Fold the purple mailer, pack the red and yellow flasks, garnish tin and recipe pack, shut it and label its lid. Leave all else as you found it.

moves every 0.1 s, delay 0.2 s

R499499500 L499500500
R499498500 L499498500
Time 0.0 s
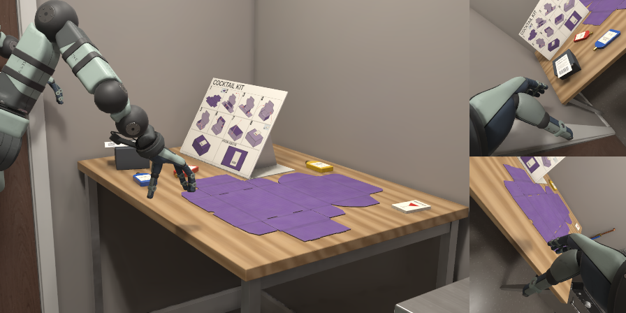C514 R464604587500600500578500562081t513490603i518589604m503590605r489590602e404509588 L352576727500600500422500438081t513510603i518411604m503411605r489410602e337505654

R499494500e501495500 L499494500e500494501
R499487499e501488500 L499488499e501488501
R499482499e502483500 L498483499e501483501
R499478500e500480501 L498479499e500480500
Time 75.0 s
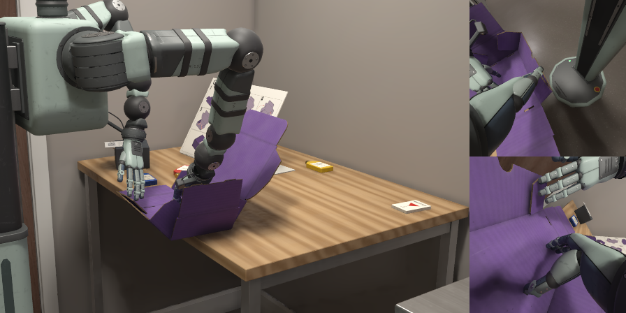C514 R471630622502600506441496581081t513492602i517582606m503590605r489591602e504522571 L424613637448585514450457575024t547413562i522381583m503371585r485379582e415508686

Li500501501
Li501499499
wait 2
Li500501500
hold
Rm499502500 Li500499499
Li500499498
Li501499498
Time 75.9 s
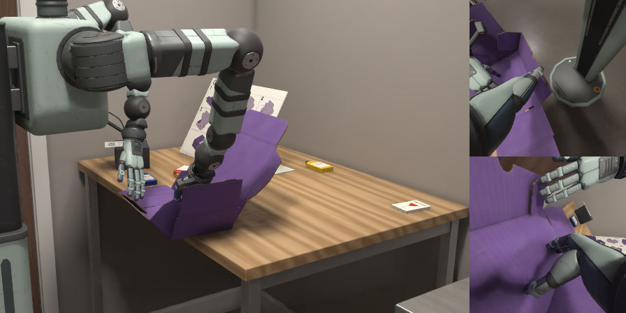C514 R471630622502600506441496581081t513492602i517582606m503590605r489591602e504522571 L424613637448585514450457575024t547413562i522380582m503371585r485379582e415508686

hold
Ri500497501 Li501499499
Li501498498
Ri500497500
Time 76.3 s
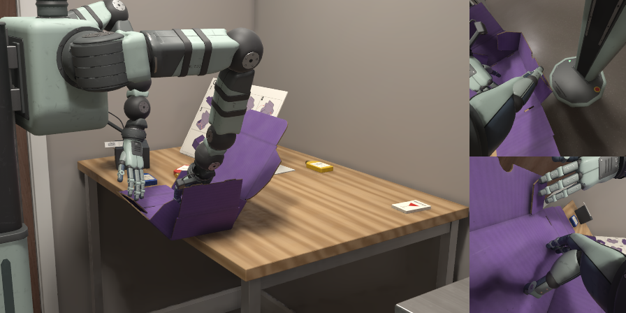C514 R471630622502600506441496581081t513492602i517582606m503590605r489591602e504522571 L424613637448584514450457575025t547413562i523379580m503371585r485379582e415508686

Li500499500
Ri500498500
Li500502502
R501506496t501512503i500495501m500497500r500496500 L499497505
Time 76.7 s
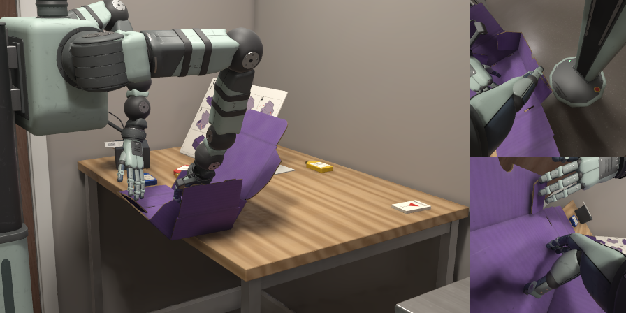C514 R471630622502600506441497581081t513492602i517583606m503590605r489591602e504522571 L423613637448584514450457576026t547413562i523377579m503371585r485379582e415508686

R501493496t500514503i500494500m500493500r500493500 L498490516499500497500i500502502
R500480497t500516502i500490500m500489500r500491500e503482492 L496483524498499495500
R498470499t499512500i500491499m500489500r500490500e502475491 L494478524498499495500
R502467494499501501500t499510499i500491499m500489500r500489500 L494474519499500497500
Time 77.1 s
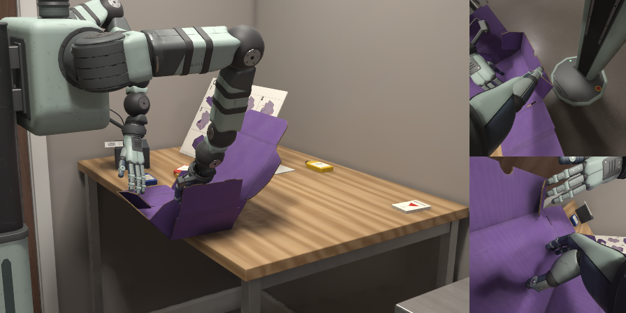C514 R471626622503600504442498581063t513504605i517576606m503583605r489584602e505518569 L423610644451587512448461576025t547413562i523379581m503371585r485379582e406504689

R511467485497503503500t500510500i500490500m500489500r500489500 L494468514499500499500
R518468476496504506500t500505500i500495500m500489500r500489500 L497473509498500497500
R519471470495505510500t500504500i500495500m500489500r500489500 L502492503495500492500
R522473470495506511500t500503500m500499500r500495500 L505506500491500488500
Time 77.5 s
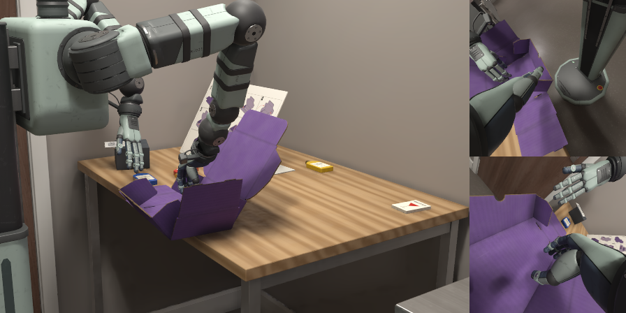C514 R475612616499600501445499583039t513515605i517565605m503569605r489570602e506505561 L421598651456589509446466577025t547413562i523380581m503371585r485379582e391496690

R527477474497505509500t502521495i500487498m500496499r500495500 L505512499490500486500
R532483477498504508500t500499500i500498500m500498500r500498500 L505513498490500486500
R534493479498503506500t500496501m500496501r500498500 L505512498490500486500
R528500483499503504500i500504501m500497501r500499500 L506511498489500486500
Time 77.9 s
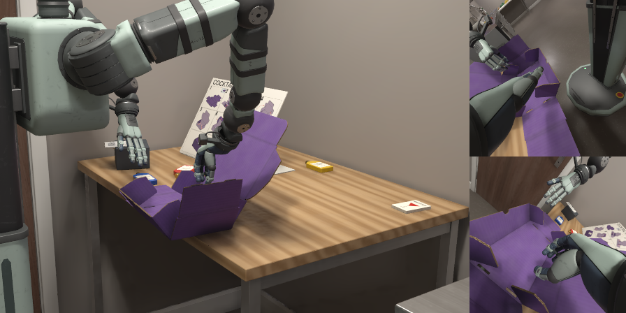C514 R487602604484599497452495587021t513527603i517557604m503564605r489562602e508498544 L424602650475597495441489580025t547413562i523380581m503371585r485379582e379504694

R514502492m500498500 L507510498489500486500
R503501498t500499500 L506510498490500485500
L506509498490500485500
L506509498490500486500
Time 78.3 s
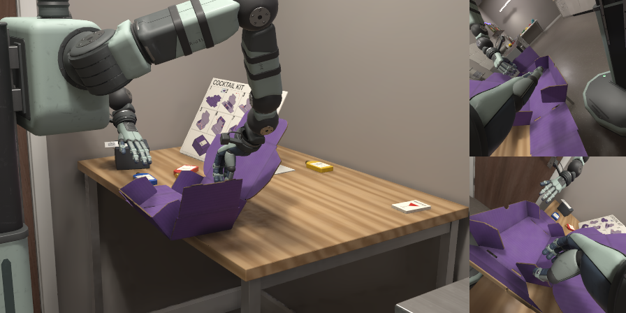C514 R494602599480598496454494589030t513518605i517561605m503561605r489561602e509499540 L429606648496598478442516580025t547413562i523380581m503371585r485379582e371514696

L507508497490500486500
L507509497489500485500
L507510497489500485500
L506516497491500487500
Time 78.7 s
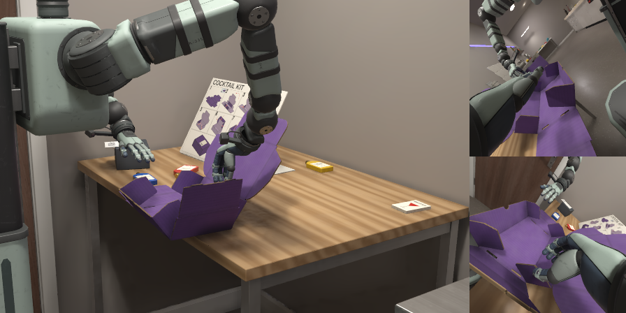C514 R494602600480598496454494589030t513518605i517561605m503561605r489561602e509499540 L433610647517591462449541575025t547413562i523380581m503371585r485379582e370523697

L506527497494500491500
L505528497497500495500
L502515498499500498500
hold
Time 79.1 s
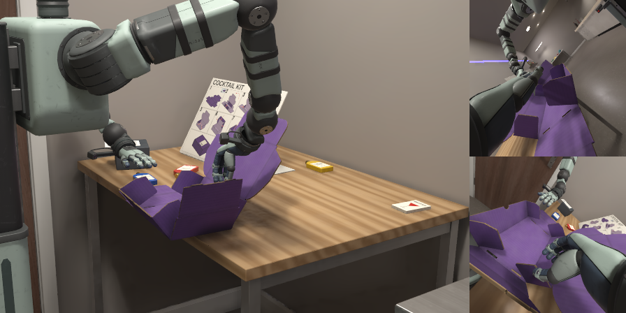C514 R494602600480598496454494589030t513518605i517561605m503561605r489561602e509499540 L436620646529583453456555571025t547413562i523380581m503371585r485379582e378535697

hold
hold
hold
hold
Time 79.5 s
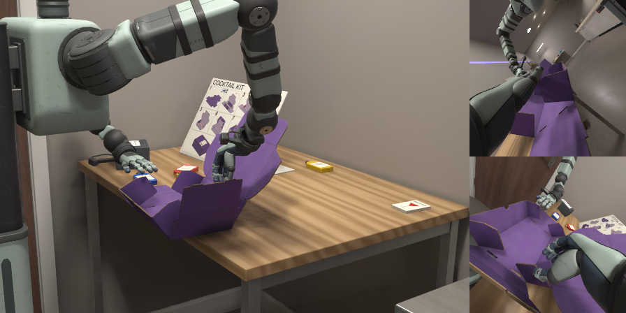C514 R494602600480598496454494589030t513518605i517561605m503561605r489561602e509499540 L436621646530583453456556570025t547413562i523380581m503371585r485379582e378535697

L500499498
hold
hold
hold
R500513499499500501500t500504500i500497500m500497500r500496500
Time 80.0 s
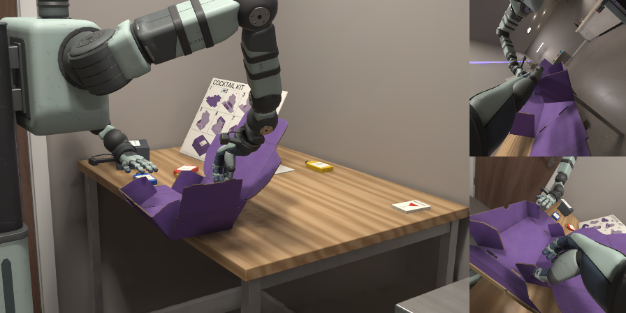C514 R494602600480598496454494589030t513518605i517561605m503561605r489561602e509499540 L436621646530583453456555570025t547413562i523380581m503371585r485379582e378535697

R502526500t500505499m500499500
R503530500500499501500t501519495i500490498m500495499
R502528500500499501500t500501500i500498500m500498500
R500517499t501508498i500495499m500496499
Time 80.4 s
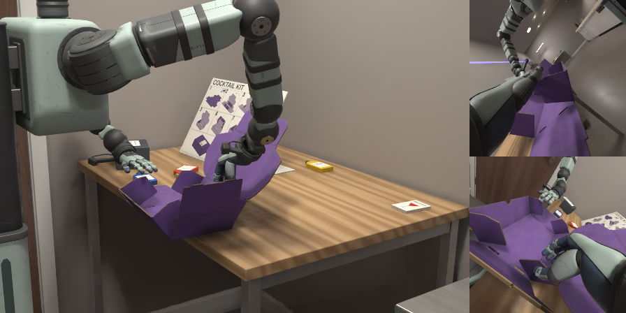C514 R495613600479598495454495588014t513529602i517554604m503557605r489558602e511507544 L436621646529583453456555570025t547413562i523380581m503371585r485379582e378535697

Rt499492502i500503501m500500501
hold
hold
hold
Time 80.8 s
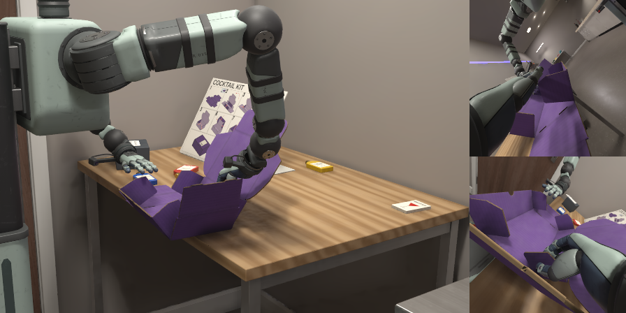C514 R495615600479598495453495588019t513525604i517555605m503557605r489557602e511511545 L436621646530583453456555570025t547413562i523380581m503371585r485379582e378535697

hold
Rt500504500i500496500m500496499r500496500 L497499497
Rt500505500i500495500m500494499r500494500 L495498495
Rt500505500i500494500m500494500r500494500
Rt500504500i500494500m500495500r500494500
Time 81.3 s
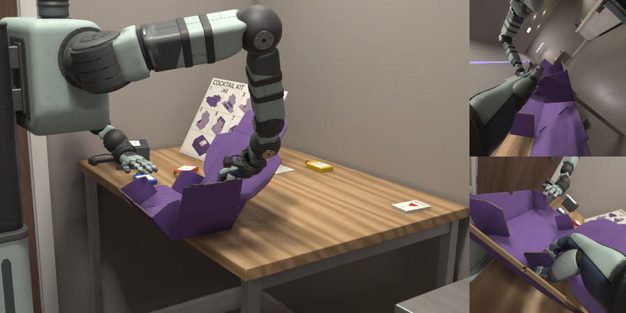C514 R495615600479598495454495588018t512524604i517554605m503555605r489555602e511511545 L435620645529583453456556570025t547413562i523380581m503371585r485379582e377535697

Rt500504500i500494500m500495500r500494500
Rt500504500i500494500m500495500r500494500
Rt500504500i500494500m500495500r500494500
R499500498t500504500m500495500
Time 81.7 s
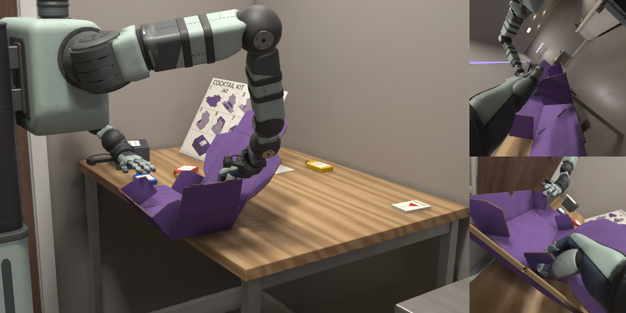C514 R495615600479598495454495588006t512529604i517547606m503548605r489548603e511511545 L435620645530583453456555570025t547413562i523380581m503371585r485379582e377535697

R493502495503500495500t500502500m500498500r500498499
R486505492506500489500t501509497i500494498m500499499r501497499e501499491 L499500499
R483508490508500486500t502517493i499490496m500497498r501497498e501500492 L499507499
R484510490508500486500t503523490i499487494m500495497r501496498e502505493 L500515499
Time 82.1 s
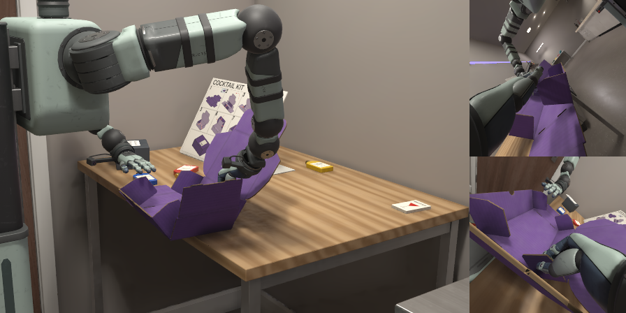C514 R492616599486599499453495588000t512531605i518543606m503544605r489544603e511510543 L435620645530583453456556570025t547413562i523380581m503371585r485379582e377535697

R486512491506500488500t503521490e502511497 L505515502
R487514492505500491500t503521490i500485493m501494497r500498499 L511511505
R492511494503500495500 L514508507
Ri501483493 L516507508
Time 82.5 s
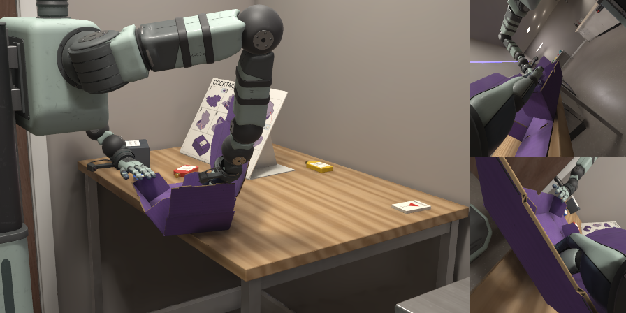C514 R487620596503600508452494588000t512534604i516544606m503543604r490542601e512512541 L436626645530583453456556571025t547413562i523380581m503371585r485379582e382540696

L515507508
R501504498 L515508507
L511514506
L507518504
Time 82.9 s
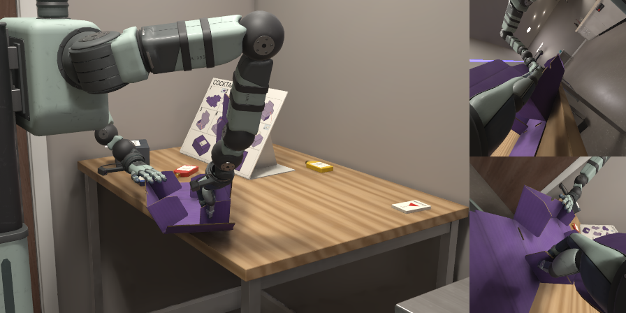C514 R486621595506599511452494588000t513533604i516543606m504543604r490542601e512513541 L443628649530583453457556571025t547413562i523380581m503371585r485377580e386544695

L501518502r500502503
L497517501500499504500i499501502m500501501
Li499503505r501504505
Rt502520491m500495498r500500501 Li498505506m500501502r501505506
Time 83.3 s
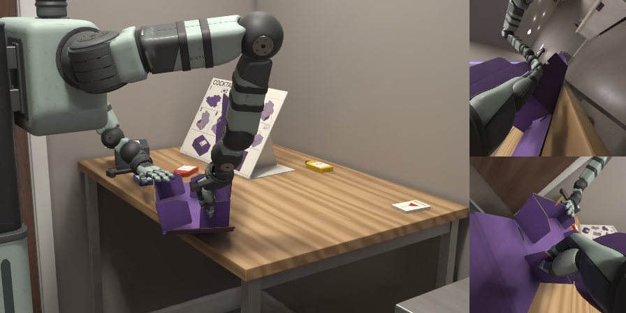C514 R486621595507599511452494588000t513533604i516543606m504543604r490542601e512514541 L448629650533582453459557571026t547413562i524377577m503371585r484374576e389546694

Li498505507r501505507
Rt501512496i501490497m500497499r500499500 Li498506507r501505506
Rt500501500i500499500m500499500r500499499 Li498505506m501500500r501505507
Rt500499500i499500500m501500500r500500499 Lr501506508
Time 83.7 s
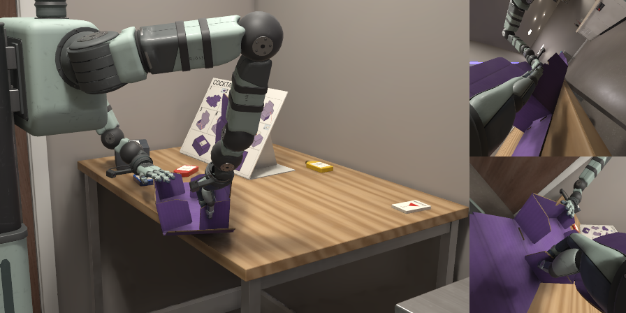C514 R486621595507599511452494588000t512533604i516544606m503543604r489543602e512514541 L448629650533582452459558571027t547413562i523376576m503371586r484375577e389546694

Ri499501500m500501499r500501499 Li499504506r501506508
R501503499499500500500t500500499i499501500m500501499r500501500 Li499504506r502508510
Rt500500499m500502500r500502500 Li499506507m500500501r502509510
Rt500496499i499507500m500505500r500505500 Li499508509m499500501r502509509
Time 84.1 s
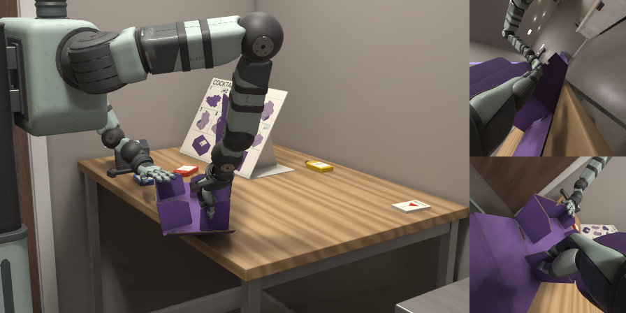C514 R486622595507599510452494588001t512531604i516544606m504544604r489544601e512514541 L448629650533582453459558571027t547413562i523376577m504371586r484376579e389546694

Rt501491500i501509498m500509501r500509500 Li499508509m499500500r502508508
Rt501487501i501516497m500511501r500509500 Li499507508m499502502
Rt500488501i502515498m500512501r500510500 Li499507508m500501500
Rt500489500i501514500m500511500r500511501 Lr501505505
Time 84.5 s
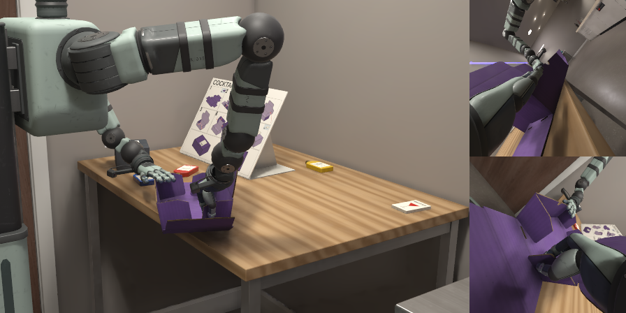C514 R486622594507599510452495588012t512525604i515549606m504551605r489550602e512514541 L448629650533582452459558571025t547413562i522379580m504371586r485380584e389546694

Rt500489500i501511501m500511500r500512501 Li499508508m500498497r501504504
Rt500489500i501510501m500511500r500513500 Lm500498496
Rt500488500i501510500m500511500r500513500 Li499508508m500498496
Rt500486500i500510500m500511500r500513500 Li499507508m500498496
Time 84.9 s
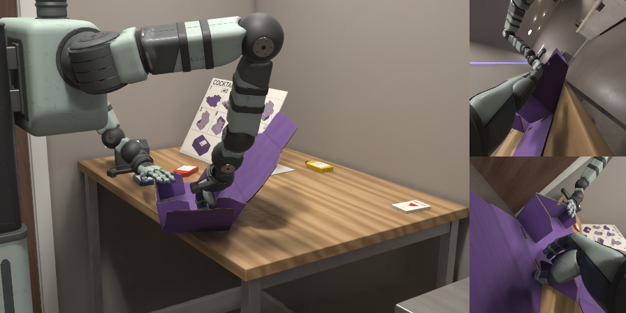C514 R486622595507599510452494588042t513511604i517567605m504566605r489564602e512514541 L448629650533582452459558570023t547413562i522381582m504373588r486381585e389546694

Rt500487500i500507500 Lm500498495r501503503
Rt501490499 Lr501502503
Li499507508
R501497501 Li498508509r501502503
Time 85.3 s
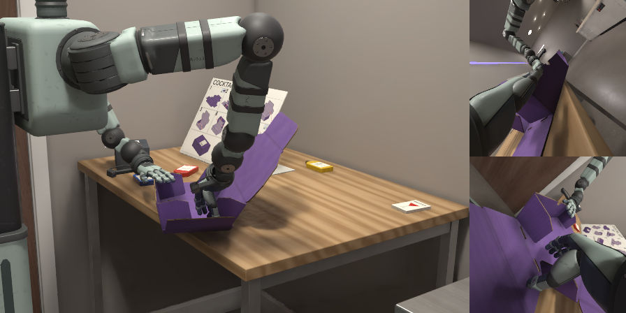C514 R486622595507599510452494588070t512496604i517578605m503578605r489579602e512514541 L448629650533581452459558570025t547413562i523379581m504371586r486381584e388546694

R501492501t500499500 Lm500499501r500502503
R500484501t500504501 Lm500499501
R498473500t500505501 Lm500501502
R495464498t500506501 Li498510511r501505506
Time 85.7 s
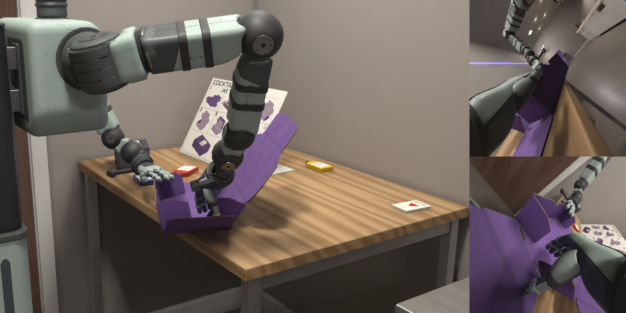C514 R486620595507599510452495588073t513493604i517578605m503578605r489579602e512511540 L448629650533581452459558570027t547413562i523378579m504370583r485376580e388546694

R493460496t500504500 Lm500501501
R494458493 Lr501505506
R495459488 Li498511512
R502465480500500502500
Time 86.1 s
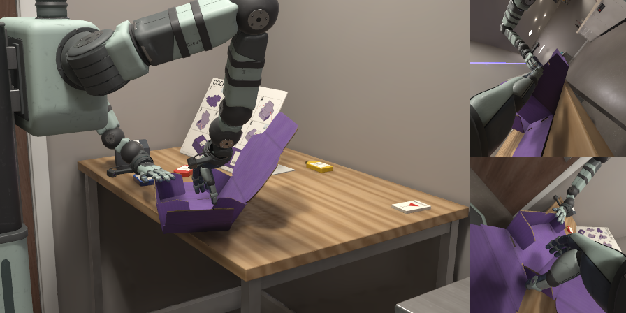C514 R484603593507599510452494588067t513499605i517578605m503578605r489579602e507495533 L448629650533581452459558570026t547413562i523377579m504371585r485377581e388546694

R514475470501500504500e483483451 Li498512512
R522485463502500507500
R526492460503499508500
R528499462504499510500
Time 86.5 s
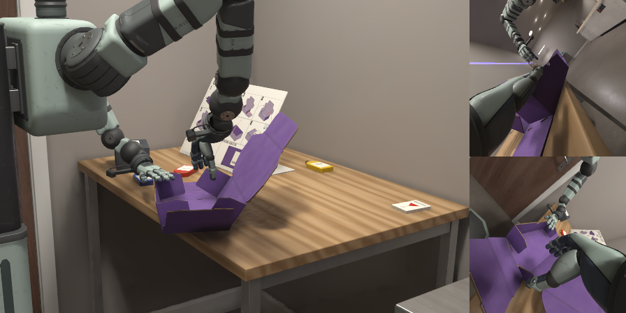C514 R487589582503599512452491587066t513500604i517578605m504578605r489579602e499486514 L448629650533581451459558570025t547413562i523380582m504371585r485377581e388546694

R527510464505499512500 Li498509508r502505504
R519523467507500512500 Li498508508
R505534471509500511500 Li498508508
R498540478510500507500 Lr501502502
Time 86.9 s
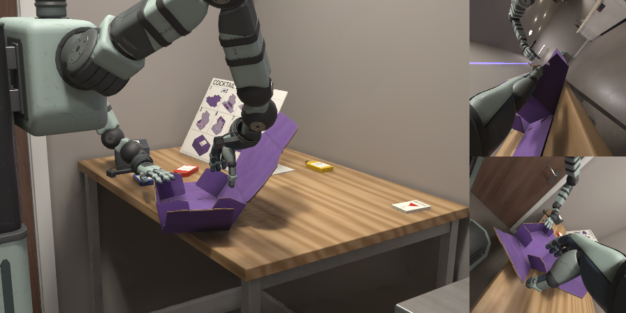C514 R498591564487597519454477586066t513499604i517578605m504578605r489579602e498495500 L448629650533581452459558570024t547413562i522382583m504371585r485379582e388547694

R500542489508501501500 Li498508509r500501501
R502536497505502497500 Lm500500501r500500501
R502518501 Li498508509
R501504502500500499500 Li498511511r500501502
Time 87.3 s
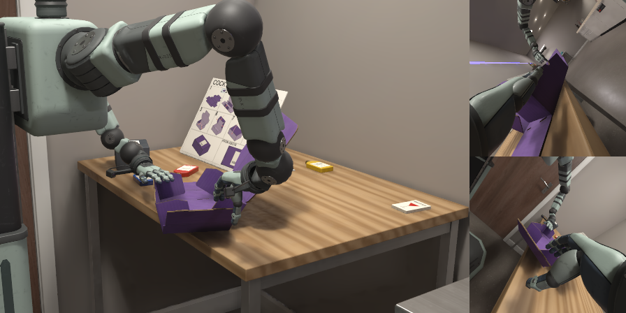C514 R498608556480593533457462582066t513499604i517578605m504578605r489579602e501513496 L447629650532581451459558570026t547413562i523378580m504371585r486379581e388547694

L496518502i498511512m500502502r500503504
Lm500503503
Li498509510m500502502r500504505
Lm500499499r500505506
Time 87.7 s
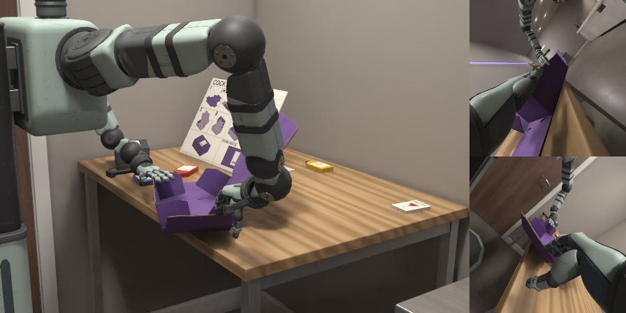C514 R498611556482593534456462581067t513499604i518578605m504578605r489579602e502514496 L447629650533581451459558570025t547413562i523378580m504373588r485377580e388547694

R500500503
R500500505 Li497513513m500499498
Lm500499498
Li497512512
Li498510509
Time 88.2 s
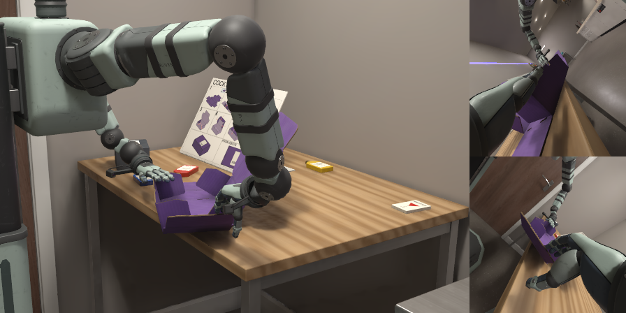C514 R498611557482593534456462582067t513499604i518578605m504578605r489579602e502514496 L447629650533581451459559570024t547413562i522381582m504371586r485379582e388547694

Li498509509
R500496502t499498500i500503500m500503500r500502500 L495516502m500501501r501503504
R500485502t499495500i500506500m500506500r500506500 L495510502i499508508
R499475503t500492499i500506500m500509500r500508500 L495503502e494495502
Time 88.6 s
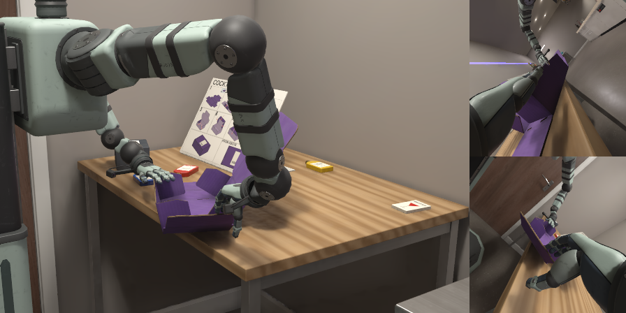C514 R498610557482593534456462582068t513499604i518579605m503579605r489580602e502514496 L448629650532581452459558570024t547413562i522381583m504371585r485378582e388546694

R497470507t500492499i500507499m500508500r500508500e490477495 L496496503e493493502
R493467512e490476497 L496487506r501504504
R489465517 L496478509i500501501r501500500
R487466522499501499500m500501500 L499473514501498502500i501495496r500497497
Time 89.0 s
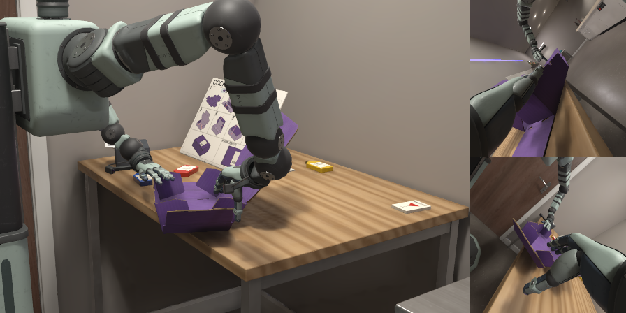C514 R497596561482593533456462582081t512489603i518589604m503589605r489590602e498504494 L446625652530583453456556570020t547413562i521389591m504371585r486382587e385542695

R486472530496503497500 L503475522503492505500i501493494r499496496
R486481539494506496500 L507478525505488507500i501494494r499498497
R486493544493507495500 L510485519506487509500i501496496
R487503546493507495500 L514492514506486510500i501497496
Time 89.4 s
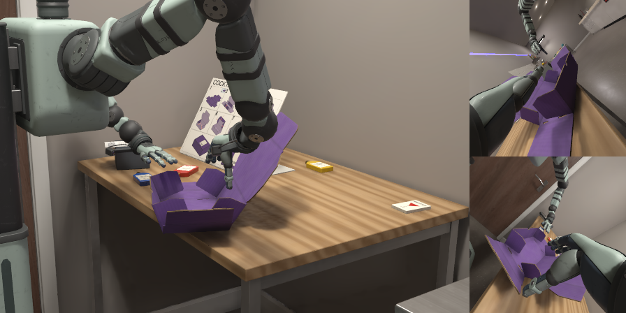C514 R492586573487595529459469586081t512489603i518589604m503589605r489590602e496493499 L448615661529587460445550568023t546413562i522383585m504371585r486379583e378532697

R488511546493507495500 L516500513506485510500r500501500
R490516544494507496500 L517507514506486509500i500498498r500501500
R490521543494508496500 L517511515506486510500i500498497r500497496
R490525541494508496500 L517513516506486510500
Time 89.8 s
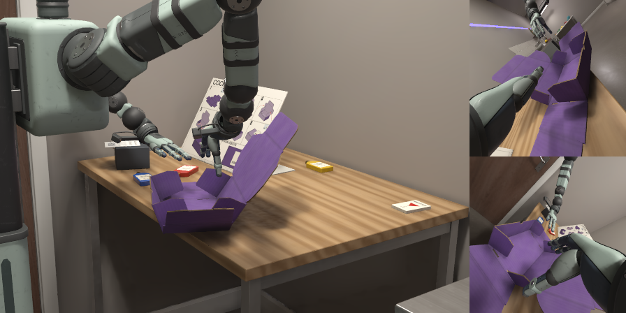C514 R487590594496598519467481592081t512489603i518589604m503589605r489590602e504492519 L455615667522594474425534557024t546413562i523381584m504371585r486383587e379528697

R489528540494508497500 L516514517506486510500
R489530538494508497500 L514514517505486510500r499497496
R488532535493508497500 L513511516505486510500
R488535530494507497500 L512508513506487510500
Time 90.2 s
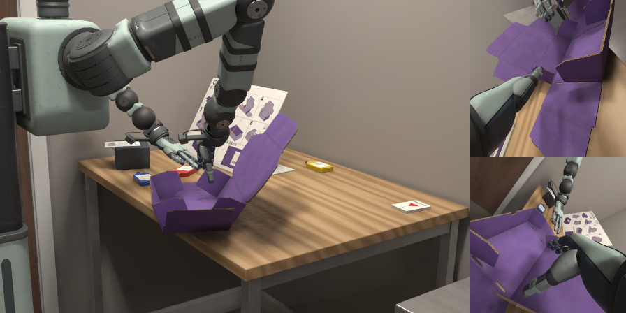C514 R483602611502600509478492597081t512489603i518589604m503589605r489590602e507498547 L462621676511598486410516541024t546413562i522381584m504371585r486381585e387527697

R488539523 L510505512506487510500
R491536515 L508503509505486510500
R496519506 L507501506505486511500
L505500504506487511500
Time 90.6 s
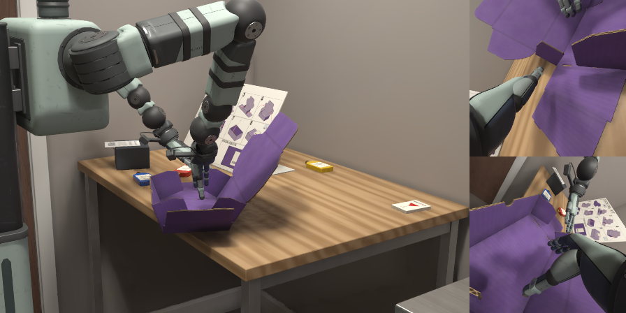C514 R478618622505600502484498599081t512489603i518589604m503589605r489590602e505510566 L466625682498600494402499522024t546413562i522381584m504371585r485381585e395525696

L504501503506488510500e519496495
R499500498 L502501501504490508500
hold
L500500500501499501500
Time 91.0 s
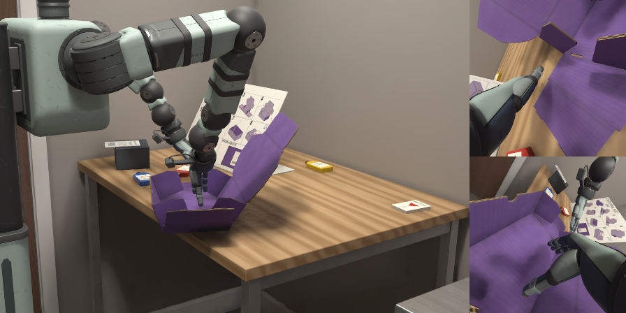C514 R478619623505600503484498599081t512489603i518589604m503589605r489590602e505511567 L467625684483599500401483503024t546413562i522381584m504371585r485381585e402523694

hold
hold
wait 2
R499499497
R499499496
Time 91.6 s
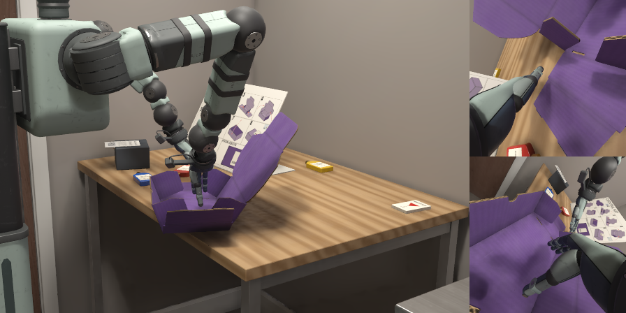C514 R478619623505600503484498599081t512489603i518589604m503589605r489590602e505512567 L467625684482598501402482502024t546413562i522381584m504371585r485381585e403523694

hold
hold
R500502498500501500500 L499500498
R500516497 L497507497
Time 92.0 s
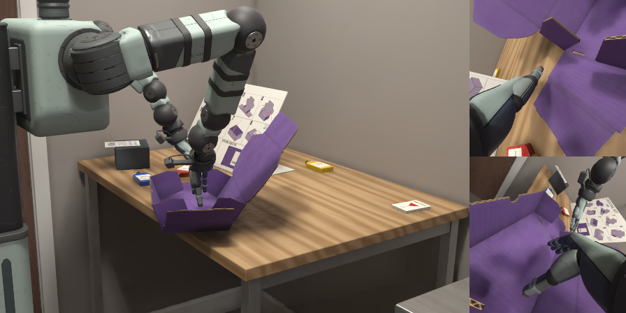C514 R478619622505600503484498599081t512489603i518589604m503589605r489590602e505511566 L467625684482598501402482502024t546413562i522381583m504371585r485381585e403523694

R499530496500501500500 L495515496500501500500
R499530497 L495515496r500501500
R500521498 L496511496r500498497
R503510494e504512494 L499505492r500497496
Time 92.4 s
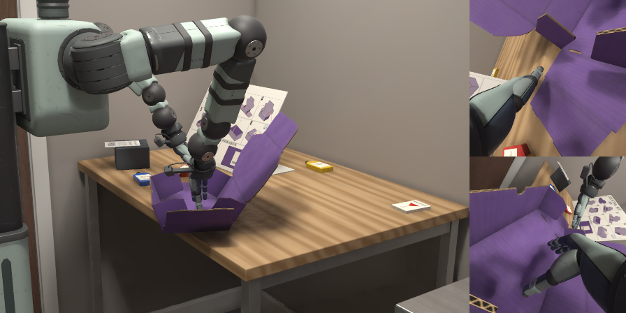C514 R478628621505600502486498599081t512489603i518589604m503589605r489590602e505521568 L466630684482598501402482503024t546413562i522381583m504371585r485381585e404526694

R506506487e506506489 L501501488m500501501
R508505484499499500500e504501492 L500501485500499500500
R508505483498497500500e504499492 L496500485500498500500i500500499
R504505487499495500500t501499500m499496501 L489500487500495501500i500499499m501501502
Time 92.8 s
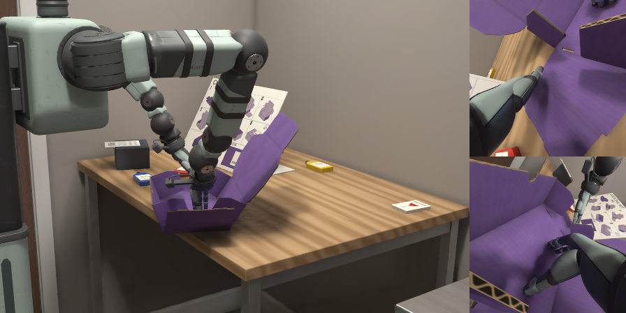C514 R479630619505600504485497599081t512490603i518589604m504592605r489590602e507522565 L466632680483599501402483503025t546413562i522380583m503371585r485381585e405527693

R500505491499493500500 L483500490500493501500i500499498e489504503
R497505492498492500500m500495502 L479500491500493501500m501501502
R496505493499491500500 L477500491500492501500i500500499r500498497
R496505493499490500500m501494502 L477500491500491501500i500499498
